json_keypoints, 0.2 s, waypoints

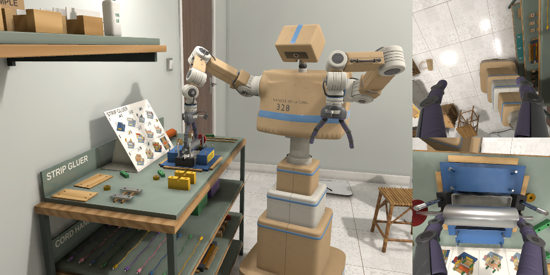R 384 -417 921, -1 0 -100, 98 21 -1, 126, tips 0 -76 145, 0 74 146. L 391 219 994, 0 0 -100, 0 -100 0, 126, tips 0 75 146, 0 -74 147. Base. Camera 1801 463 1354, -85 -48 -24, -49 87 -1
{"right": {"points": [385.3, -416.3, 1041.1, 313.0, -431.9, 921.6, 455.8, -401.2, 920.6], "thumb": [0.0, -76.5, 144.7], "index": [0.0, 73.6, 145.5]}, "left": {"points": [391.6, 219.2, 1114.5, 391.4, 146.2, 994.4, 391.4, 292.3, 994.5], "thumb": [0.0, 74.6, 146.0], "index": [0.0, -74.0, 146.6]}, "base": [0.0, 0.0, 0.000]}

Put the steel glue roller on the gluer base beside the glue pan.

{"right": {"points": [385.9, -415.9, 1034.2, 316.2, -431.1, 915.3, 451.8, -401.9, 913.1], "thumb": [0.0, -30.9, 150.7], "index": [0.0, 3.6, 143.5]}, "left": {"points": [391.7, 219.6, 1114.2, 391.6, 146.5, 994.2, 391.5, 292.6, 994.1]}, "base": [-0.5, -0.3, 0.000]}
